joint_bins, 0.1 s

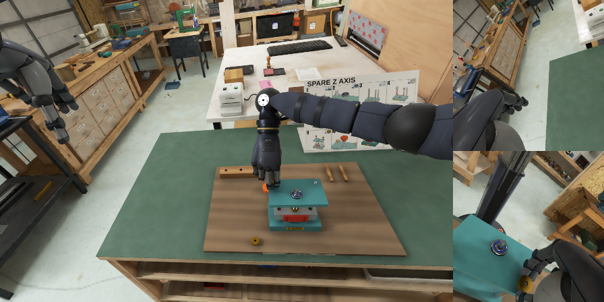R joints 56 21 -55 58 86 -105 -111, 527 -152 169, 0 0 -100, -79 61 0, 19, tips 15 30 124, 24 63 125, 6 64 125, -10 40 66, -21 39 59. L joints 85 45 -56 102 62 -97 46, 584 222 497, 0 0 -100, -100 0 0, 96, tips 15 12 123, 21 -106 124, 4 -106 125, -13 -107 122, -28 -104 102. Torso joints 906. Base. Camera 188 97 646, 72 -26 -64, -44 -89 -13

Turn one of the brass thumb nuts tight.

120 135 136 141 129 141 155 8 128 129 128 128 128 128 128 128 128 128 128 128 128 128 128 128 128 128 128 128 128 128 255 128 128 128 128 128 128 128 128 128 128 128 128 128 128 128 128 128 128 128
